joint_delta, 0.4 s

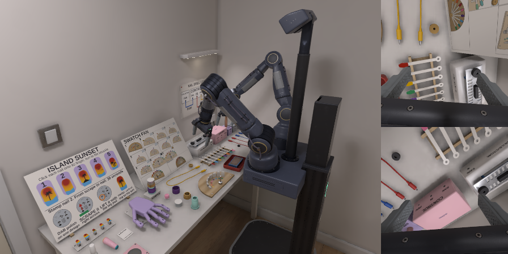R joints -8 24 0 115 -43 32 73, 465 -180 977, 29 1 -96, 52 84 17, 110. L joints 11 33 35 113 -62 45 -43, 470 115 977, 29 -5 -96, 92 -25 29, 110. Torso joints 558. Base. Camera -295 1213 1595, 56 -74 -37, -80 -59 -3

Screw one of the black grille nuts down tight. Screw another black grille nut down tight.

R501459489547475475497500 L512453495555484462543500 B500500500
